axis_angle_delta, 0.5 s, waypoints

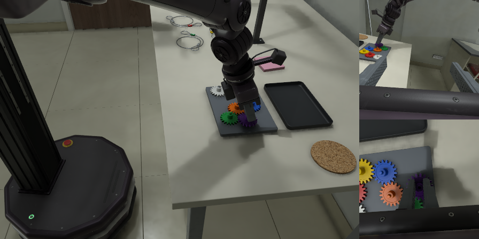R 646 -131 48, 35 6 -94, 17 -99 0, 13. L 345 278 209, 15 -99 -7, -98 -16 14, 110. Camera 506 -678 521, -5 73 -68, 100 8 1

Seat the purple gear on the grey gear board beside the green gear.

right position: 0.0 0.0 -1.2; rotation: 0.58 -0.81 0.07 0.1; gripper: 0.0
left position: 0.0 0.0 0.0; rotation: 0.74 -0.67 0.02 0.1
